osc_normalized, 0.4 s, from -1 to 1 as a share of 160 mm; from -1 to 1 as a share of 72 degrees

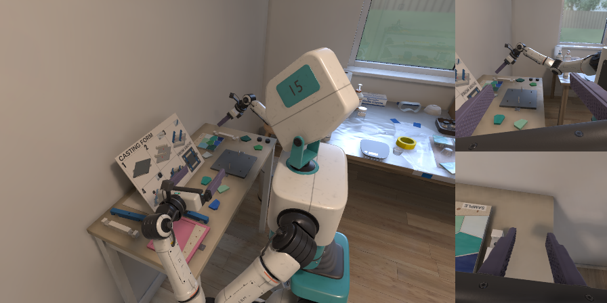R 601 -659 62, 68 -8 -73, -11 -99 0, 50. L 375 91 296, -3 -100 -7, -98 2 19, 128. Base. Camera 66 697 844, 28 -77 -57, -94 -34 0

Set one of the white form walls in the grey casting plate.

[-0.171, 0.199, -0.007, 0.000, 0.000, 0.000, 0.31, 0.000, 0.000, 0.000, 0.000, 0.000, 0.000, -1.00, 0.000, 0.000, 0.000]
